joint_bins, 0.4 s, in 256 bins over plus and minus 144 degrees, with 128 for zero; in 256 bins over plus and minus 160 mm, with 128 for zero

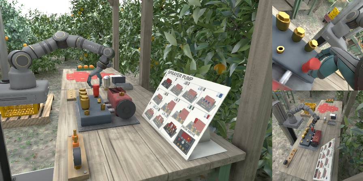R joints -24 60 -59 73 37 101 153, 464 -87 138, 10 -2 -99, -99 13 -10, 38, tips 15 13 104, 20 64 105, 6 63 105. Torso joints 589. Base. Camera 310 -1190 412, 35 90 -27, 94 -35 3

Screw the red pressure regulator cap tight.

128 128 128 128 127 128 127 72 126 111 134 129 137 130 128 137 130 128 128 128 128
